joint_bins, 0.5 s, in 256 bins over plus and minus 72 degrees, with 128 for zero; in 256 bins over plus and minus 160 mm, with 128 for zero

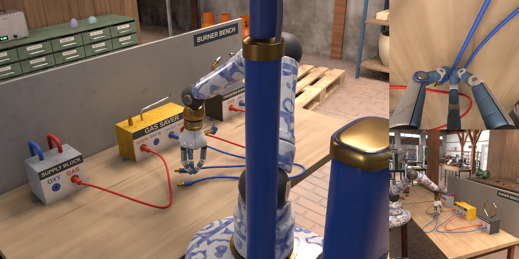R joints 67 43 62 113 -43 52 -133, 463 -121 43, 3 9 -100, -86 51 2, 4, tips 0 -18 148, 5 1 149, -5 2 149. Torso joints 487. Base. Camera -421 579 743, 69 -57 -44, -66 -75 -6

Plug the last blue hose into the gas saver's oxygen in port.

130 126 131 127 131 131 126 9 128 130 127 126 127 126 131 126 126 128 128 128 128
